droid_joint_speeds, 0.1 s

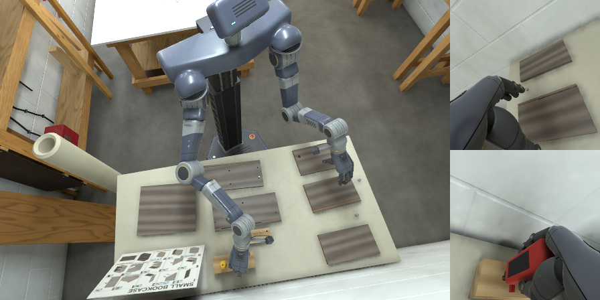R joints 32 63 -66 51 22 -65 60, 695 -342 938, 6 0 -100, 77 -63 4, 34, tips 4 24 122, 24 70 125, 7 76 126, -13 65 121, -28 68 109. L joints 1 33 -2 95 0 -90 1, 569 190 1000, 0 0 -100, -100 0 0, 96, tips 15 12 123, 21 -106 124, 4 -106 125, -13 -107 122, -28 -104 102. Torso joints 654. Base. Camera 664 -317 2031, -38 12 -91, 47 88 -8

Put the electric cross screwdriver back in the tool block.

[0.00, 0.00, 0.00, 0.00, 0.00, 0.00, 0.00, 0.78, -0.035, -0.201, 0.075, 0.015, 0.115, 0.035, 0.006, 0.085, 0.020, 0.000, 0.015, 0.001, 0.000, 0.000, 0.000, 0.00, 0.00, 0.00, 0.00, 0.00, 0.00, 0.00, 0.00, 0.000, 0.000, 0.000, 0.000, 0.000, 0.000, 0.000, 0.000, 0.000, 0.000, 0.000, 0.000, 0.000, 0.000, 0.000, 0.000, 0.000, 0.000, 0.00]
